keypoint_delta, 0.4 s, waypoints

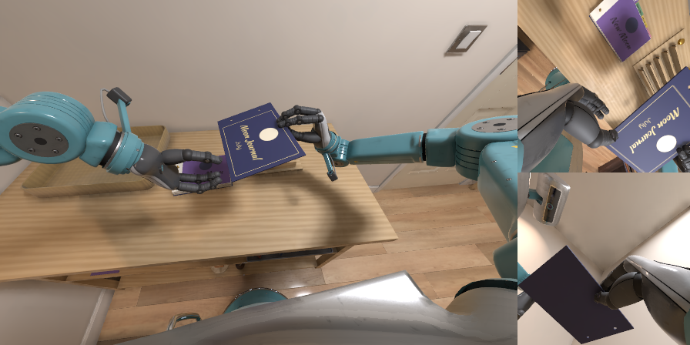R 56 251 335, -99 -9 -9, 8 -100 2, 0, tips 14 41 124, 18 53 125, 4 54 125. L -91 276 227, 94 23 26, 22 -97 8, 34, tips 15 -22 124, 21 -71 125, 4 -72 126. Base. Head -11 52. Camera 547, 0 79 62, 100 0 0

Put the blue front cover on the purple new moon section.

R500500500500500500500500500t503520492i501485494m500494497 L534483481498513502497503499t500500500i500499500m500500500 B500501500
